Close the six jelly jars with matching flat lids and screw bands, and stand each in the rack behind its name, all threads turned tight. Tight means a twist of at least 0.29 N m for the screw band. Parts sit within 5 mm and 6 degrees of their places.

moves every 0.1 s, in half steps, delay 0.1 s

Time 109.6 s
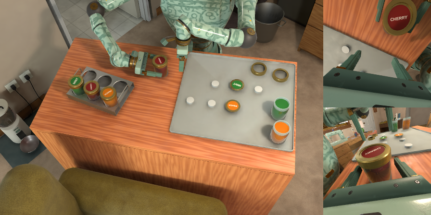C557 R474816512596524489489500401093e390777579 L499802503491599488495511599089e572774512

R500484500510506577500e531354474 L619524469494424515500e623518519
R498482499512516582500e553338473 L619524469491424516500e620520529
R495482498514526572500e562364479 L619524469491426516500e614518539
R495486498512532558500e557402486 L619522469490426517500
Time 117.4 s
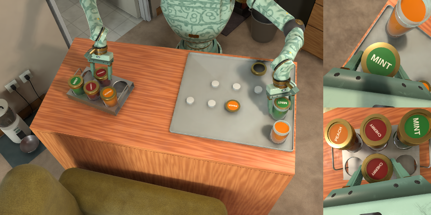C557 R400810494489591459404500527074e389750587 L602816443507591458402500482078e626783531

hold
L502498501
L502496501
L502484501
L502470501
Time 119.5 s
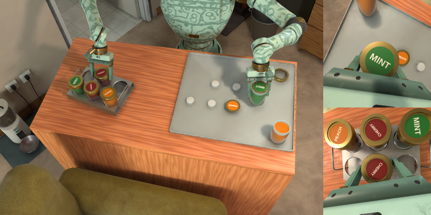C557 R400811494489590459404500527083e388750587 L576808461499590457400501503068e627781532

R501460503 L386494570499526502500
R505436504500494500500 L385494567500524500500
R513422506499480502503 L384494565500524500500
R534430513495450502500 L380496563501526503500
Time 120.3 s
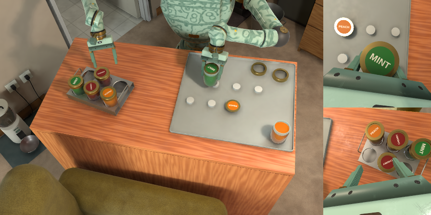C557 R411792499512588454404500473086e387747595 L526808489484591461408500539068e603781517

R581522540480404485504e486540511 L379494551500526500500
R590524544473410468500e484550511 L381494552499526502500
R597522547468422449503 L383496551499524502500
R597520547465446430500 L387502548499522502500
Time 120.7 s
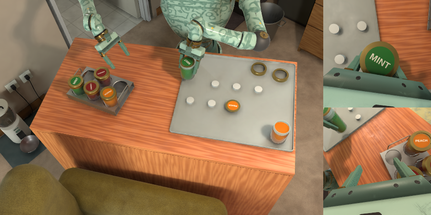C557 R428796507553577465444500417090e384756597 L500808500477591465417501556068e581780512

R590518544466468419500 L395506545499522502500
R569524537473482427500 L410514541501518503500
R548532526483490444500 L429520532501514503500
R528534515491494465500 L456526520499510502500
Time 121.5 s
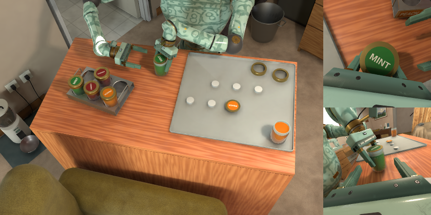C557 R451807518596514474474500404093e382777600 L471817512470591470430500571068e555787516

L502504501500500500518
hold
hold
hold
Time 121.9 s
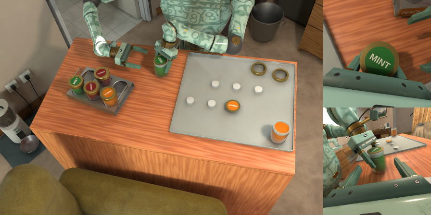C557 R451807518596514474474500404093e382778600 L471818512470591470430500571068e556788516

hold
hold
hold
hold
L502480501
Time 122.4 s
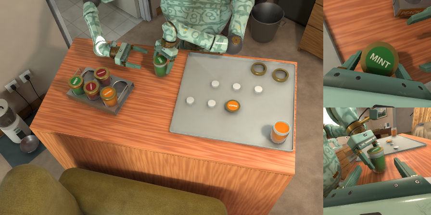C557 R451807518596514474474500404093e382777600 L471818512470591470430500571086e556787516

L502458501
L502434501
L506416501502494501500
L526410501509476504500
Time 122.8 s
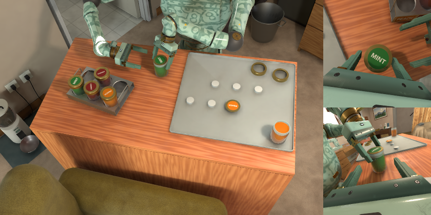C557 R451807518596514474474500404093e382778600 L471807512470591470429500571086e555781515

L551418498516456507500
L578444497521430512500
L597472497525410513500
L606496497527404514500
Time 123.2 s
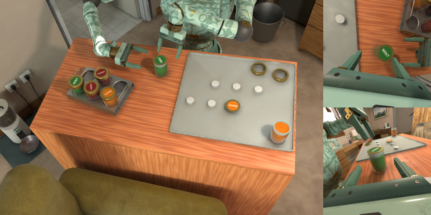C557 R451807518596514474474500404093e382777600 L484793512475592470407487535086e563764513

R503498499 L608510498526402516503e592464504
R512502497 L608520498526400516500
R524508495 L608526498525398513500
R531512494 L608528498523398512500
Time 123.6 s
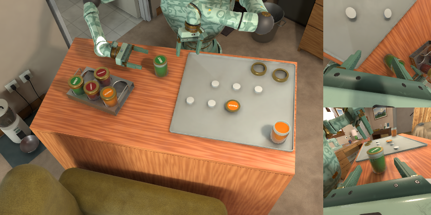C557 R453808517596514474474500404093e382778599 L507795511485595473412475461089e583755513

R532512492 L608526498520398513500
R529510493e506502481 L608526498519398513500
R527510494e505500483 L608526498519398513500
R517504497 L607526499517398512500
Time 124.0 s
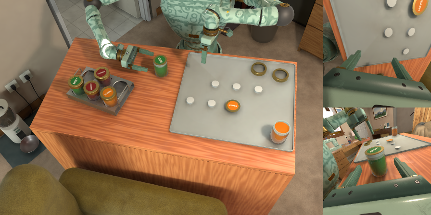C557 R459810515596514474474500404093e383779595 L530801510493597479468477408089e604750519

R504502500 L609528500516398509500
L609526500514396508500
L607526499514396508500
L607526499513396506500
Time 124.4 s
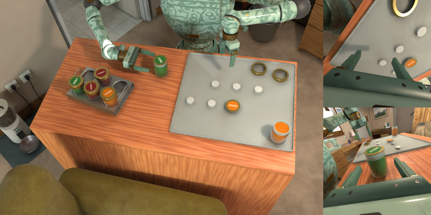C557 R460811515596514474474500404093e384779594 L553806510497599486543488411089e623751530

L608526498513396506503
L606526499511396505500
L602526501510402502500
L589522502508414501500
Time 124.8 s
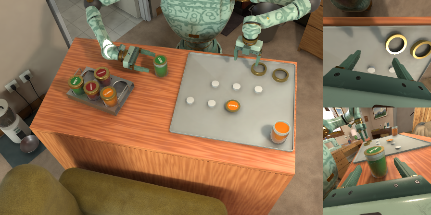C557 R460811515596514474474500404093e384779594 L575812510500600494594498466092e638756544

L572518501508430501500
L550512500506450501500
L532508501503470499500
L515504500501486498500
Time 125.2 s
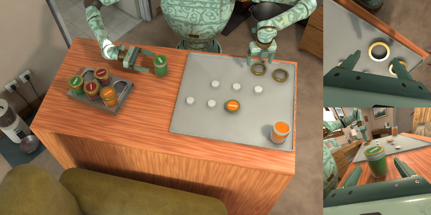C557 R460811515596514474474500404093e384779594 L589815510499600499599501512092e645762554

hold
hold
hold
L499510502
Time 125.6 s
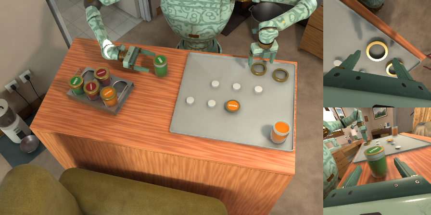C557 R460811515596514474474500404093e384779594 L590815510500600500599500515092e646763555

L499520502
L499530502
L497536501
L499534502
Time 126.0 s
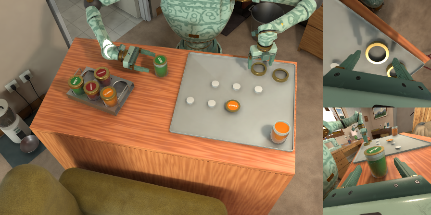C557 R460811515596514474474500404093e384779594 L589820510500600500599500515092e646764555

L499524502
L499514502
L499506502500500500472
hold
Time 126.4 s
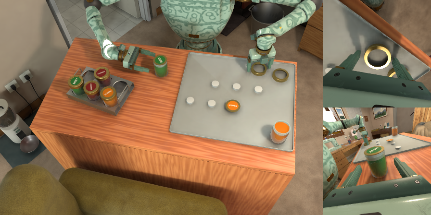C557 R460811515596514474474500404093e384779594 L589825510500600500599500515091e646765554

hold
hold
R503500499 L500496500
R516506498 L493482501500498500500
R530514496500500500497 L480468500500496500500
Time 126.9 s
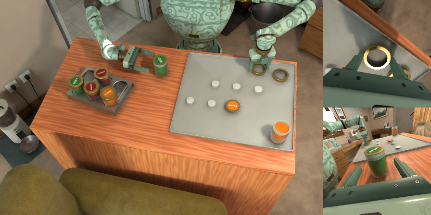C557 R461811515596514474474500404093e384779594 L589825510500600500599500515074e646765554

R543520491 L449464502500492500500
R551522488500500500497 L418464503500486500500
R544516489 L393466505500480500500e438442427
R529510493 L379468506499478502500
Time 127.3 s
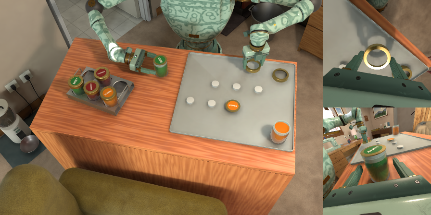C557 R470815513596514474474500403087e386783588 L579818510501600500598499522074e640760547

R516504498 L375468506501478503500
R506500501500500500469 L370470506500478504500
L370472506498476504500
L370472508499476502500
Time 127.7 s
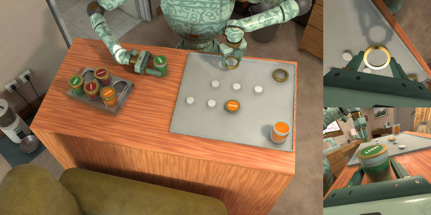C557 R474817512596514474474500403066e387784586 L553811511501600500592499538074e620746530

L370472508501476503500
L370470506501476503500
L370470506500476504500
L370472506498476504500
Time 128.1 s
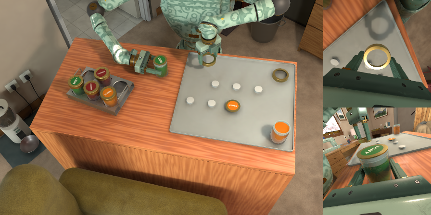C557 R474817512596514474474500403066e387784586 L525805512501600500584499554074e594736522

L373472505499476502500
L371472504499476502500
L375474506499478502500
L382476505499478502500
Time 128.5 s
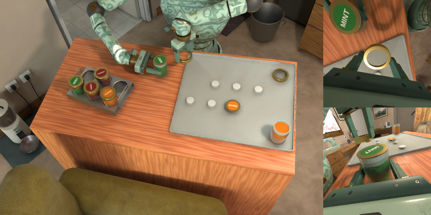C557 R474817512596514474474500403066e387784586 L497799513501600500572499569074e566731523

L395482504499480502500
L411490504499484502500
L437500503498488504500
L462506501498492504500
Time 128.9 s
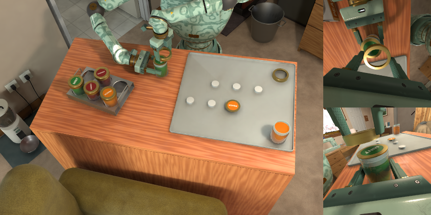C557 R474817512596514474474500403066e387784586 L474796514501600500562499579074e543733529

L484506497
hold
L500498500500500500500
hold
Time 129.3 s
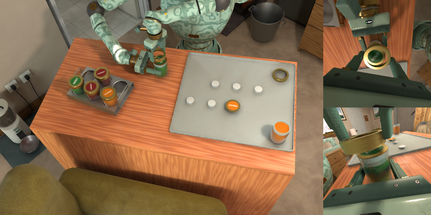C557 R474817512596514474474500403066e387784586 L469797514500600500559500581074e539735531

hold
L508508492
L515518487
L513522490
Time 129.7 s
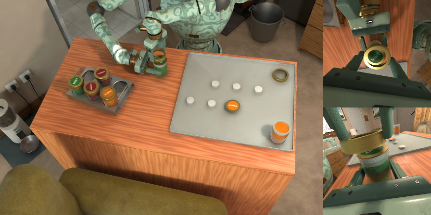C557 R474817512596514474474500403066e387784586 L470797514500600500559500581074e539735530

L506522496
L503520499
L500518500500504500500
L502510501500526500500
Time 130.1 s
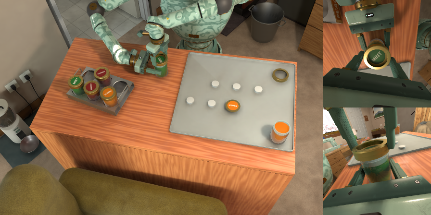C557 R474817512596514474474500403066e387784586 L471802512500600500559500581074e540737528

R500500500 L502504501500554500500
R500500500500498500500 L504504500500582500500
L504502500500600500500
R500500500500496500500 L504502500500604500500
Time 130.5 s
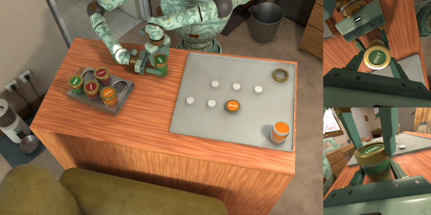C557 R474816512596514475474500403066e387784586 L471803512500600500585500553074e541741526

L504502500502606501500
R499500502500498500500 L505502498502608501500
R499500502500498500500 L503502497499608502500
L503502497499608502500
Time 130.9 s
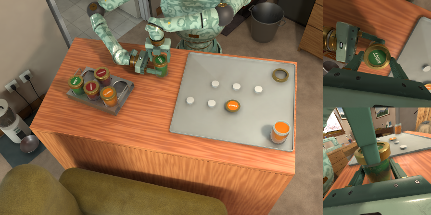C557 R474816512596514477476500403066e388784585 L471804512500600500597500477074e542749522

R497500501500496500500 L503502497499608502500
L503502497502606501500
L503502497502606501500
R498500504498498499500 L501504498500608500500
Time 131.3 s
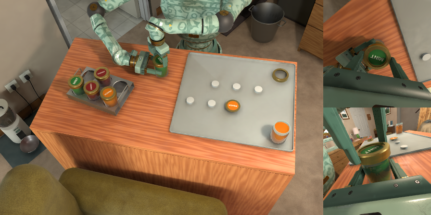C557 R474816512597514479478501402066e388784584 L471804512500600500550500414074e542757520

L501504498502608501500
R498500504497496501500 L501502498502606501500
L501502498502608501500
R500500504499496502500 L503502499502608501500
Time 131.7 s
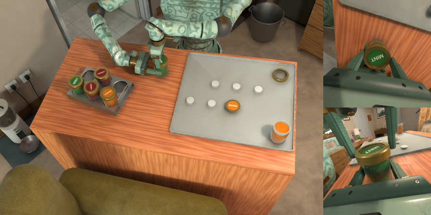C557 R474816512597513480479501402066e388784584 L471804511500600499472499404074e541764520

R500500504498496504500 L503502499502608501500e489542504
R501500503498496504500 L501502498500608500500e489530506
R501500503499496502500 L501502498500606500500e494512504
R501500503499496502500 L500502500500608500500e497500501
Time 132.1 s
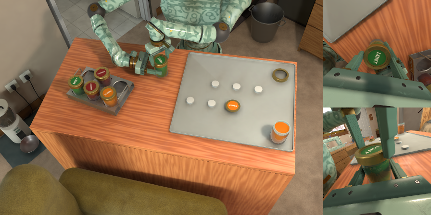C557 R474816512597513481481501402066e389784583 L471804511499600500411499454074e539771521

L502502501500608500500e497502501
R501500503499496502500 L502502501500608500500e500502500
L501502503499608502500e500502500
R501500503499496502500 L501502503499608502500e500502500
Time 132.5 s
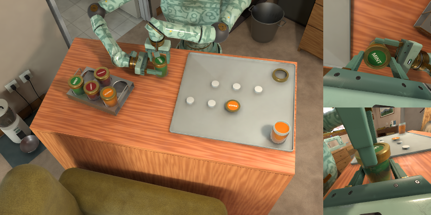C557 R474816512598513483483500401066e389784582 L471804511500600500405500531074e539772521

L501502503499608502500e503502499
R500500504500496500500 L503502503499608502500e503504497
L503502503502608501500e503502499
R499500502500496500500 L503502503502608501500e503504499
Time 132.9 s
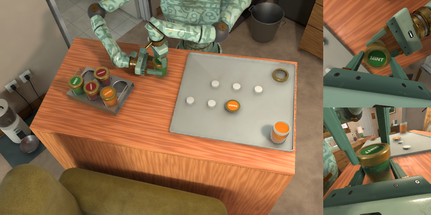C557 R474816512598514485485500401066e389784581 L471804512500600499458501591074e539772521

L503502503502604501500e503506499
R499500502 L503502503502590501500
R499500502500498500500 L503502503502572501500
L505502502503554499500
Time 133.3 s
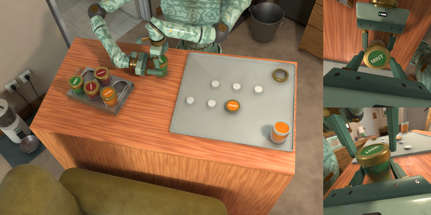C557 R474816512598514487486500401066e390784581 L471804512500600499531501595074e539773521

L505502502503538499500
L504502502503520499500
hold
hold
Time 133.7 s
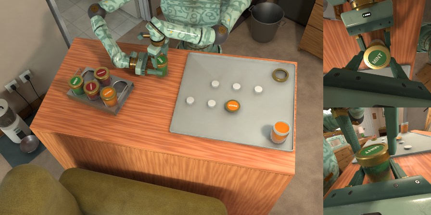C557 R474816512598513486486500401066e389784581 L471804512499600500556501583074e538775521

R499500502499496502527 L503502503501504498518
hold
hold
hold
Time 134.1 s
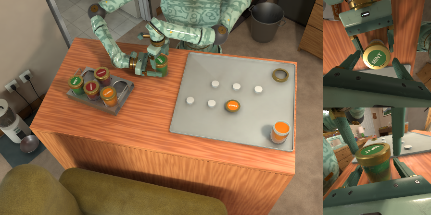C557 R474817512598514487487500401093e390784581 L471805512500600500557500582092e538776521

L500496500
L500482500
L505468498499498502500
L526468485496482505500
